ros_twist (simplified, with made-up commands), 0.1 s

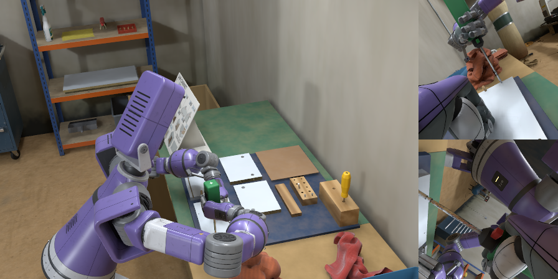R 343 7 1028, 10 99 -6, -100 9 -2, 0, tips 16 44 120, 22 58 121, 6 48 121, -12 53 119. L 372 96 878, -4 -35 -94, -16 93 -34, 0, tips 21 -44 80, 17 -50 125, 6 -44 74, -10 -40 66. Base. Camera 122 -1292 1999, 15 86 -49, 98 -20 -6

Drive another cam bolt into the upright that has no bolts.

right_twist: {linear: {x: 0.000, y: 0.000, z: 0.000}, angular: {x: 0.00, y: 0.00, z: 0.00}}
right_gripper: {position: 0.000}
right_thumb: {thumb_x: 0.000, thumb_y: 0.000, thumb_z: 0.000}
right_index: {index_x: 0.000, index_y: 0.000, index_z: 0.000}
right_middle: {middle_x: 0.000, middle_y: 0.000, middle_z: 0.000}
right_ring: {ring_x: 0.000, ring_y: 0.000, ring_z: 0.000}
left_twist: {linear: {x: 0.000, y: 0.000, z: 0.000}, angular: {x: 0.00, y: 0.00, z: 0.00}}
left_gripper: {position: 0.000}
left_thumb: {thumb_x: 0.000, thumb_y: 0.000, thumb_z: 0.000}
left_index: {index_x: 0.000, index_y: 0.000, index_z: 0.000}
left_middle: {middle_x: 0.000, middle_y: 0.000, middle_z: 0.000}
left_ring: {ring_x: 0.000, ring_y: 0.000, ring_z: 0.000}
cmd_vel: {linear: {x: 0.000, y: 0.000}, angular: {z: 0.00}}
